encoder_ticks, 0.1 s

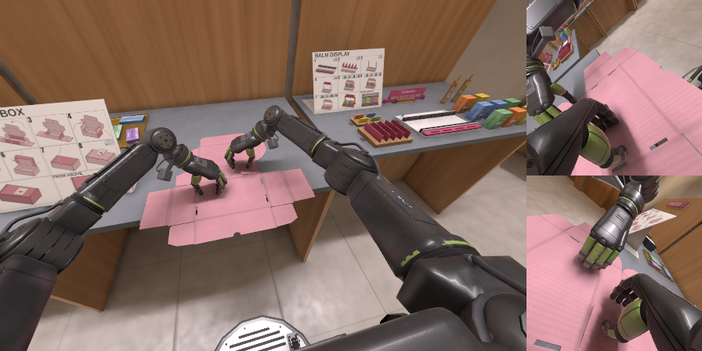R joints 74 13 -65 37 105 -69 -69, 630 -56 878, 4 13 -99, 15 98 13, 40, tips 15 20 125, 21 74 126, 4 75 125, -12 75 122, -28 77 109. L joints 67 22 -62 71 88 -79 -50, 535 63 870, 0 10 -100, 1 100 10, 40, tips 15 -19 124, 21 -73 125, 4 -76 125, -12 -74 122, -28 -77 109. Torso joints 385. Base. Camera 97 -18 1356, 68 -16 -71, -23 -97 0
2893,2198,1303,2473,3241,1262,1267,40,15,20,125,21,74,126,4,75,125,-12,75,122,-28,77,109,2812,2302,1339,2850,3046,1151,1477,40,15,-19,124,21,-73,125,4,-76,125,-12,-74,122,-28,-77,109,385,0,0,2048

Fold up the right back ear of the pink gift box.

2888,2260,1314,2531,3312,1277,1262,41,14,18,124,21,75,126,4,75,125,-12,75,122,-28,77,110,2806,2298,1324,2843,3029,1153,1481,51,15,-19,124,20,-91,126,4,-79,127,-12,-75,122,-28,-78,109,384,0,0,2048
